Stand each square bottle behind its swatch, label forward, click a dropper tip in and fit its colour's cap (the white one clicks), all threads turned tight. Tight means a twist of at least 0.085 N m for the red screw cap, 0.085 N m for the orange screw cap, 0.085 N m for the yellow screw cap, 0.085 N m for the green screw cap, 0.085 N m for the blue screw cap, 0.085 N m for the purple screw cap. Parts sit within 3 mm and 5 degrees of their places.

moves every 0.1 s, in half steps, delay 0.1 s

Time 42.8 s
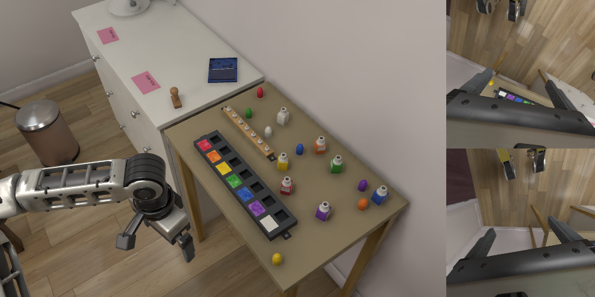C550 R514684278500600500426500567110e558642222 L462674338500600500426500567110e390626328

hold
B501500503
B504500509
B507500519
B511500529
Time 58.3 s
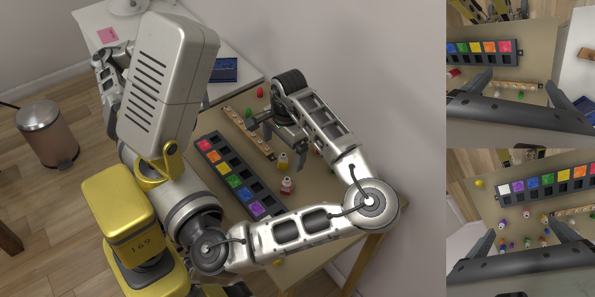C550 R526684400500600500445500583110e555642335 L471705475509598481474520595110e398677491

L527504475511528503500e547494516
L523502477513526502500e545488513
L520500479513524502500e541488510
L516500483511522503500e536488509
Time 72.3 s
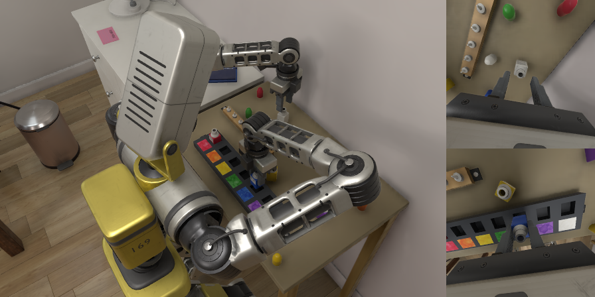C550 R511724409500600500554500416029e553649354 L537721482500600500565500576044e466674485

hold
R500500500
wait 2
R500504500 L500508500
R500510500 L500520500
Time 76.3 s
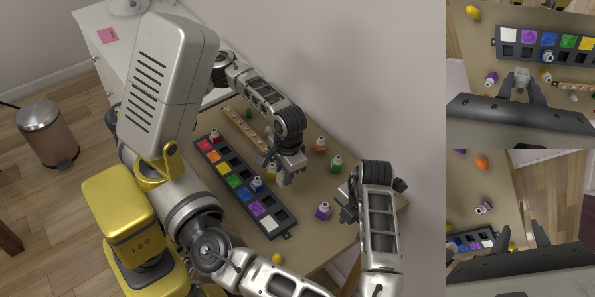C550 R566707355500600501554501416044e547661286 L528709395500600501455499589029e491661456

R538516466e490512483 L497576460498490501500
R519512486e497504495 L498566485
L500542496500498500500
L500520500
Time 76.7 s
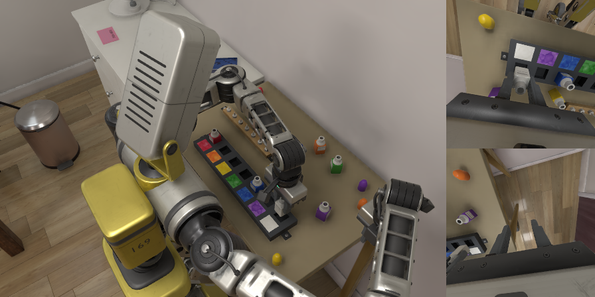C550 R575710347500600500554500416044e544664282 L526723384499600500447500585029e495668449

R500500500
hold
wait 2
L500504500
L500512500
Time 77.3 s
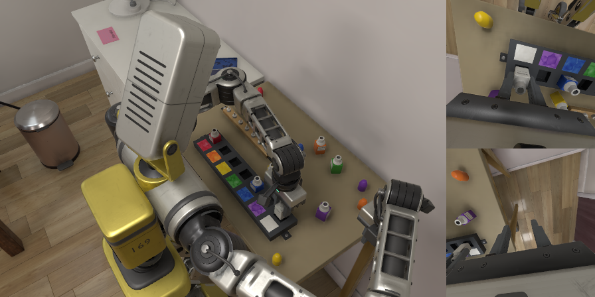C550 R575711347500600500554500416044e544664282 L526726384500600500446500584029e495669449

L500520500
L499522498
L499522498
L500520500
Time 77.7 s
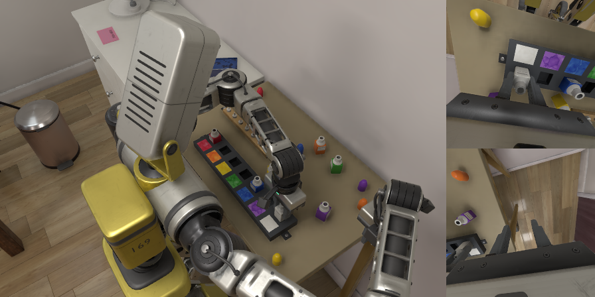C550 R575711347500600500554500416044e544664282 L526729384500600500446500584029e495671449

L500514500
L500510500
hold
hold
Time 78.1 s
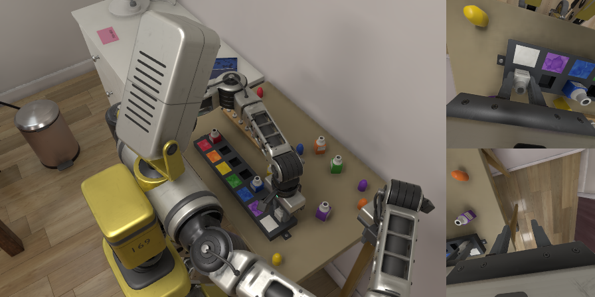C550 R575711347500600500554500416044e544664282 L526733384500600500446500584029e495673449

hold
L500500500499500498515
hold
hold
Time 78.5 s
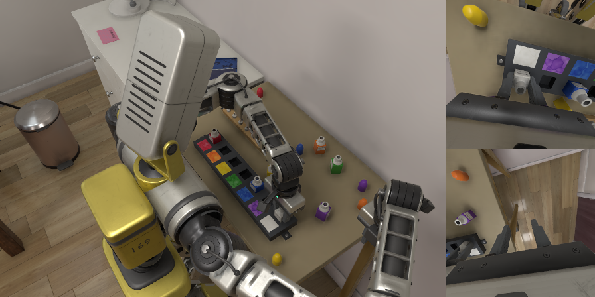C550 R575711347500600500554500416044e544664282 L526733384500600500446500584043e495673449

hold
L500490500501504502500
L500474500501508502500
L498452508500516500500
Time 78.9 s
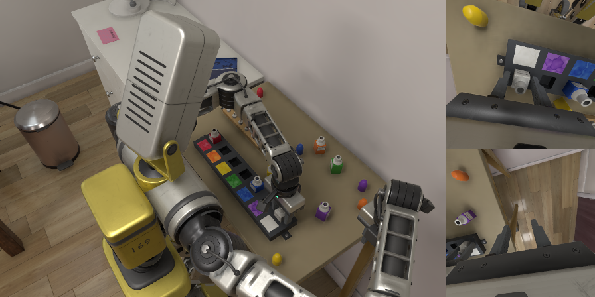C550 R575711347500600500554500416044e544664282 L526732384500600500447500585044e495673449

L497430525500530500500
L495434557500544500500
L492460591500558500500
L488484615500562500500
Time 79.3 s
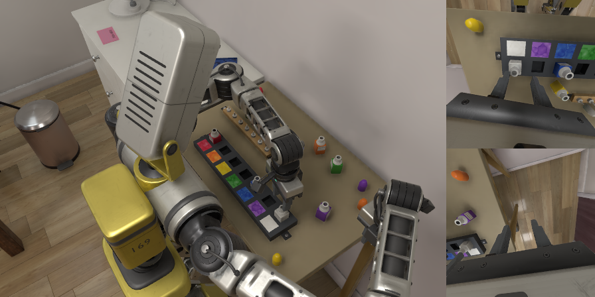C550 R575711346500600500554500416044e544664282 L526720390500600500466500594044e492667454

L487498625500560500500
L487508610501550502500e438506575
L491516582501536502500
L495516550502522499500
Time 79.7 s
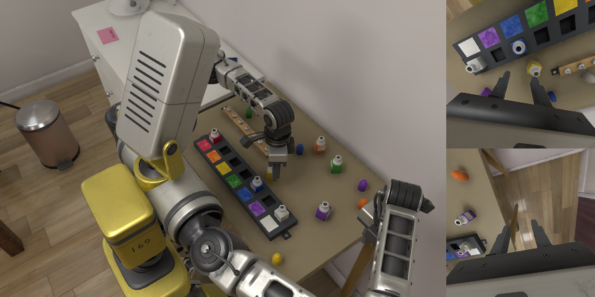C550 R575711347500600500554500416044e544664282 L523718415500600499508501600044e480668473

L497512523
L500506507
hold
L500502500
